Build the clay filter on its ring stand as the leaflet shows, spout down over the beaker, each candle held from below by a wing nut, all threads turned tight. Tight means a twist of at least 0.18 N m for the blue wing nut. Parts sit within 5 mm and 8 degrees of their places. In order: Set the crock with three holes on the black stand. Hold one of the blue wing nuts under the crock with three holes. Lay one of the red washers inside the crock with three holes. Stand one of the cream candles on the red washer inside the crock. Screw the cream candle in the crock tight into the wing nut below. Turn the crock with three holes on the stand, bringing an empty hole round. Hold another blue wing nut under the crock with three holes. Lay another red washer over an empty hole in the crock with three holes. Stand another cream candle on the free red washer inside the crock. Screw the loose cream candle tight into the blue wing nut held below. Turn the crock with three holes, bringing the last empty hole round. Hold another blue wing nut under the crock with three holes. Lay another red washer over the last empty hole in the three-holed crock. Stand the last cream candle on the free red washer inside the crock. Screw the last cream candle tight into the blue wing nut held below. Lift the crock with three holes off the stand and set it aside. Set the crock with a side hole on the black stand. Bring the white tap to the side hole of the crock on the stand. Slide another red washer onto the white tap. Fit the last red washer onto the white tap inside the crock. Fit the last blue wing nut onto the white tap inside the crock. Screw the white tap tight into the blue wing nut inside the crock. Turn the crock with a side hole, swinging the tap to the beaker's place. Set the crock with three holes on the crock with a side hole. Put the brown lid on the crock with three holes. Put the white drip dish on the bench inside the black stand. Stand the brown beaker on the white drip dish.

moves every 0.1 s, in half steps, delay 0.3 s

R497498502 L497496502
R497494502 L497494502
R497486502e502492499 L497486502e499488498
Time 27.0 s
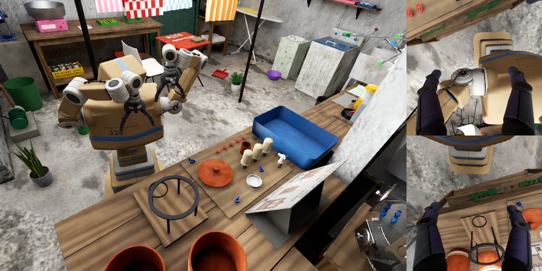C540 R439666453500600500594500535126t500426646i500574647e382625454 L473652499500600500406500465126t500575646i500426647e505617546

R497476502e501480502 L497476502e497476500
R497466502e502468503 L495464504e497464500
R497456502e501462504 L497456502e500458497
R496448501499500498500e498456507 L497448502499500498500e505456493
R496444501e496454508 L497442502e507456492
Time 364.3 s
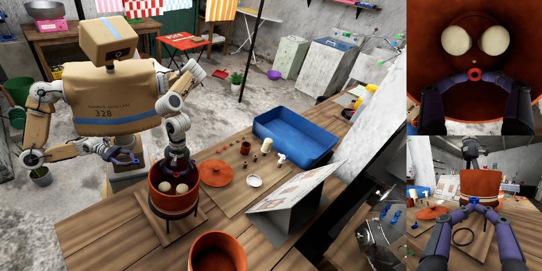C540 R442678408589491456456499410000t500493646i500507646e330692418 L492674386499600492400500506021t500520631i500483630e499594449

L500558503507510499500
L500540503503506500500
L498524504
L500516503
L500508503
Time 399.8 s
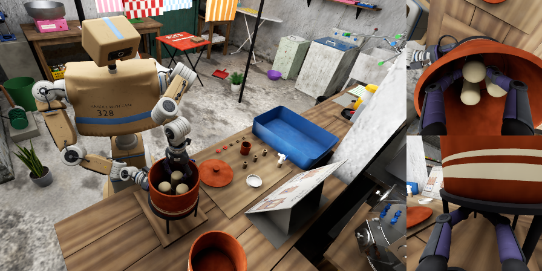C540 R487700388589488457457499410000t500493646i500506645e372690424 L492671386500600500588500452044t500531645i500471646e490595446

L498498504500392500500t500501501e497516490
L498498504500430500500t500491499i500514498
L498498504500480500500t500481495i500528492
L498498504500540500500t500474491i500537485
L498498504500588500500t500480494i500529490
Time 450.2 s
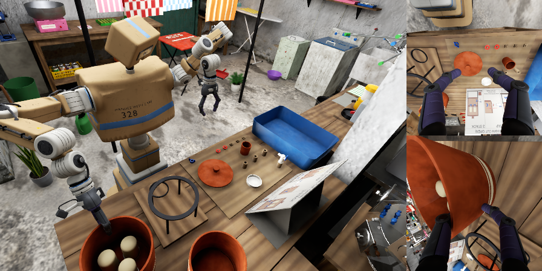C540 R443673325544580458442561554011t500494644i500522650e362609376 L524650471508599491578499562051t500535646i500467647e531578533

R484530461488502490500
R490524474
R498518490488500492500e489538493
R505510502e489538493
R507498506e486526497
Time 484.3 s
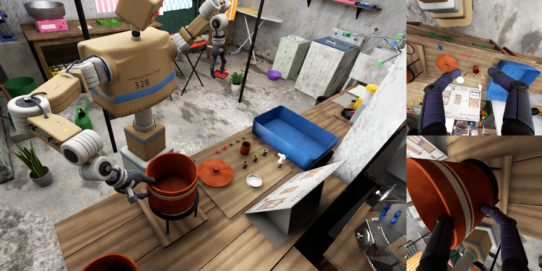C540 R471667364551581530428559464008t500496645i500520648e390598376 L533619514510599493560499580051t500535646i500467647e529552573

hold
R498490504
R498484504
R498476504
R498472504
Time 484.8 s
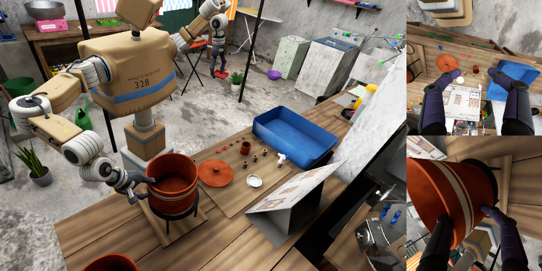C540 R471667364550581530427558464007t500496645i500520648e391598376 L533619514510599493560499580051t500535646i500467647e529552573

R499474506
R499480506
hold
hold
hold
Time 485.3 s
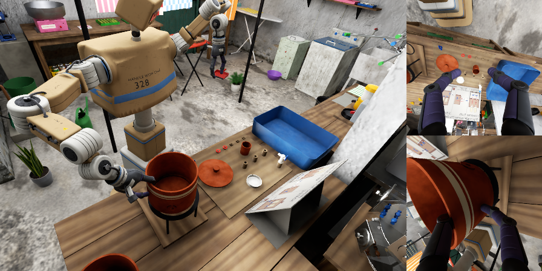C540 R471665364550581530427558464008t500496645i500520648e390597376 L533619514510599493560499580051t500535646i500467647e529552573

hold
hold
hold
hold
hold
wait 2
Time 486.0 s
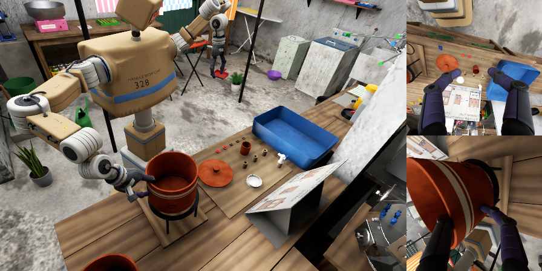C540 R471664364550581530427558464008t500496645i500520648e390597376 L533619514510599493560499580051t500535646i500467647e529552573

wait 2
R498488504
R498490504
R499492506
R499492506
R499492506
R499490508
R499490508
R497490506
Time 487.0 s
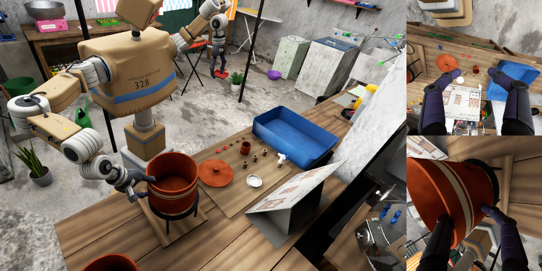C540 R471665364550581530427559464008t500496645i500520648e390598376 L533619514510599493560499580051t500535646i500467647e529552573

R496494504
R496498504
R498500504
R498500504
hold
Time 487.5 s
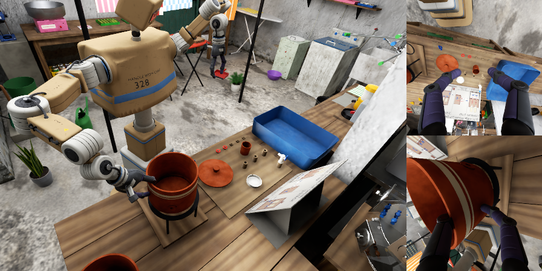C540 R471667365551581530428559464008t500496645i500520648e390598376 L533619514510599493560499580051t500535646i500467647e529552573

hold
R496492504
R497484506
R497478506
R498474504
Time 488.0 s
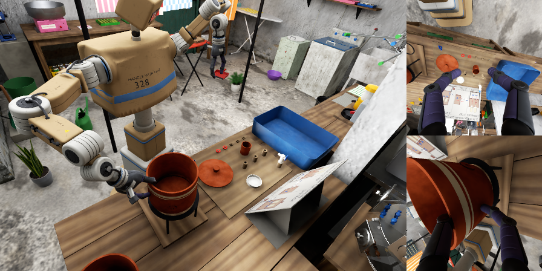C540 R471667364550581530427559464007t500496645i500520648e391599376 L533619514510599493560499580051t500535646i500467647e529552573

R498474504
hold
hold
hold
hold
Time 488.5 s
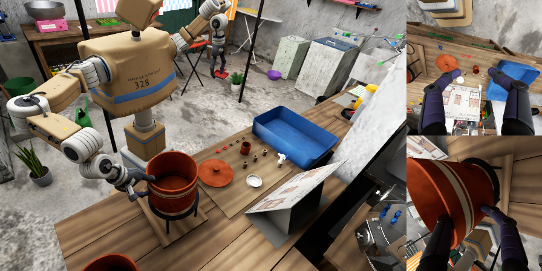C540 R471665365550581530427558464008t500496645i500520648e390598376 L533619514510599493560499580051t500535646i500467647e529552573

R498488504
hold
hold
hold
hold
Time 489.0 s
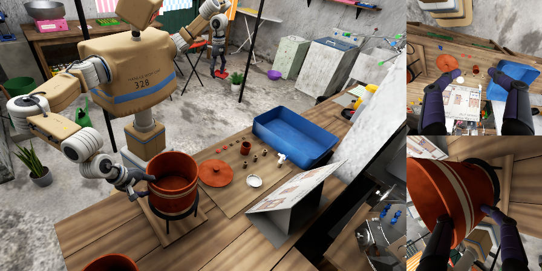C540 R471665365550581530427558464008t500496645i500520648e390598376 L533619514510599493560499580051t500535646i500467647e529552573

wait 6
R496486502
hold
R496486500
hold
R496486500
hold
R496488500
hold
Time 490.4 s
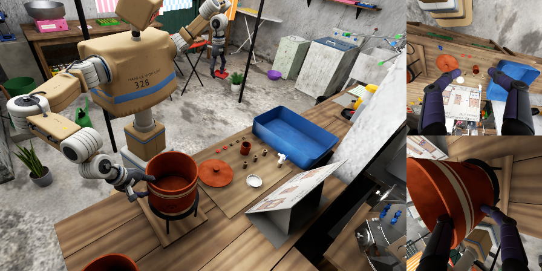C540 R471665364550581530427559464008t500496645i500520648e390597376 L533619514510599493560499580051t500535646i500467647e529552573

R496488502
hold
R496486502
hold
hold
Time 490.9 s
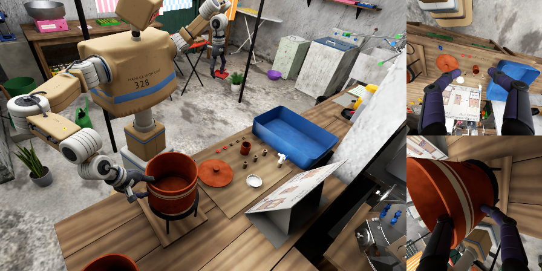C540 R471665363550581530427559464008t500496645i500520648e390597376 L533619514510599493560499580051t500535646i500467647e529552573

R498488504
hold
hold
hold
hold
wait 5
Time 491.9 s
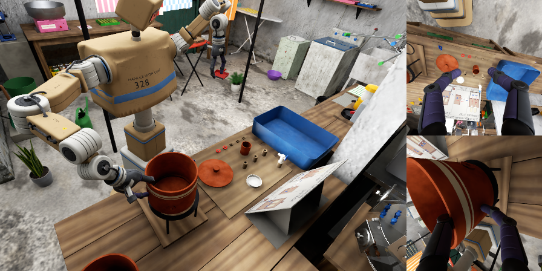C540 R471664363550581530427559464008t500496645i500520648e390597376 L533619514510599493560499580051t500535646i500467647e529552573

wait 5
R499488506
hold
R497488506
R497488508
hold
R499490508
hold
R499488506
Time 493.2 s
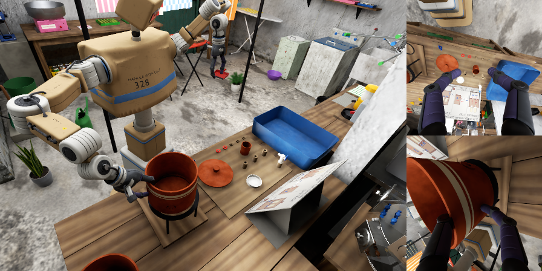C540 R471665364550581530427558464008t500496645i500520648e390598376 L533619514510599493560499580051t500535646i500467647e529552573

R499486506
R497488508
hold
hold
hold
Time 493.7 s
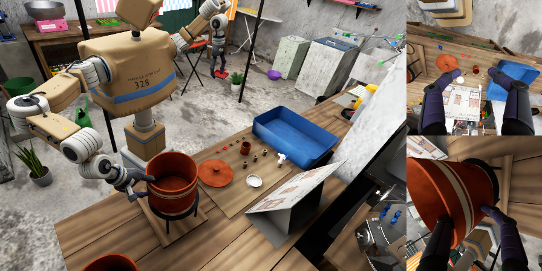C540 R471665365550581530427558464008t500496645i500520648e390598376 L533619514510599493560499580051t500535646i500467647e529552573

hold
hold
hold
hold
hold
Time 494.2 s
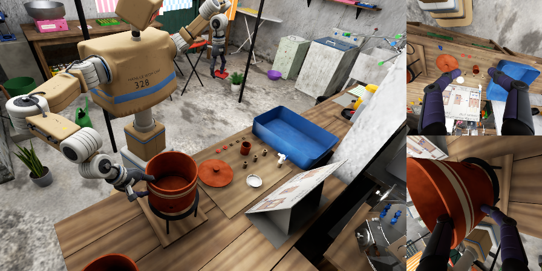C540 R471665365550581530427558464008t500496645i500520648e389598376 L533619514510599493560499580051t500535646i500467647e529552573

hold
hold
hold
hold
hold
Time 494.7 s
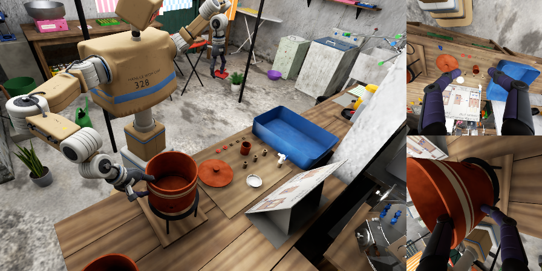C540 R471665365550581530427558464008t500496645i500520648e389598376 L533619514510599493560499580051t500535646i500467647e529552573

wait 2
R498486502
R500486502
hold
R498488502
hold
R498486502
R498486502
R498488500
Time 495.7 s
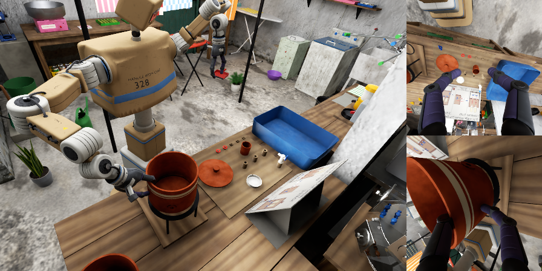C540 R471665364550581530427558464008t500496645i500520648e390598376 L533619514510599493560499580051t500535646i500467647e529552573

R498488500
hold
hold
R498488504
hold
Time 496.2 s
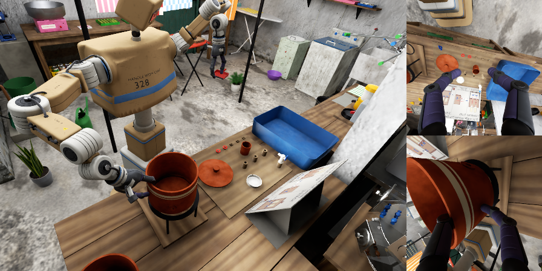C540 R471665363550581530427559464008t500496645i500520648e391597376 L533619514510599493560499580051t500535646i500467647e529552573

hold
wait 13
R497488506
hold
R497488508
hold
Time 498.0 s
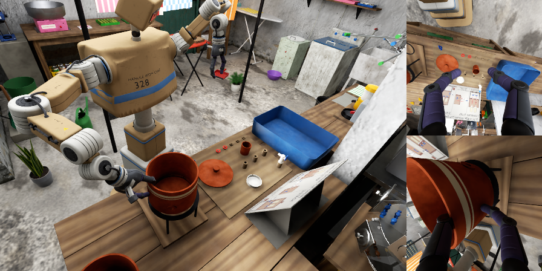C540 R471665364550581530427558464008t500496645i500520648e391598376 L533619514510599493560499580051t500535646i500467647e529552573

R497486506
R497486506
R497488506
R497488506
R497488506
